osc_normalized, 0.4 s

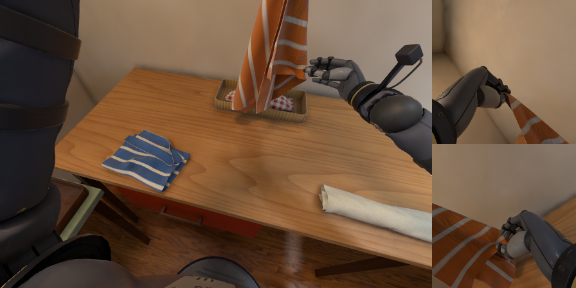R 640 -108 1142, 40 90 -18, 91 -41 0, 20, tips 15 29 124, 21 64 125, 4 64 125, -13 63 121, -27 65 109. L 649 13 1482, 66 39 -64, -55 -33 -77, 0, tips 14 -42 125, 22 -52 126, 3 -50 126, -13 -47 122, -28 -49 109. Base. Head 15 52. Camera 123 19 1407, 60 16 -79, 26 -97 0

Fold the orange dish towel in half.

[-0.151, -0.130, 0.003, 0.001, -0.009, -0.056, 0.16, 0.000, -0.043, 0.003, 0.002, 0.051, 0.000, 0.001, 0.051, 0.000, 0.001, 0.053, 0.003, 0.000, 0.056, 0.001, 0.000, 0.000, 0.000, 0.000, 0.000, 0.000, 1.00, 0.000, 0.000, 0.000, 0.000, 0.000, 0.000, 0.000, 0.000, 0.000, 0.000, 0.000, 0.000, 0.000, 0.000, 0.000, 0.000, 0.000, 0.000, 0.000, 0.000]
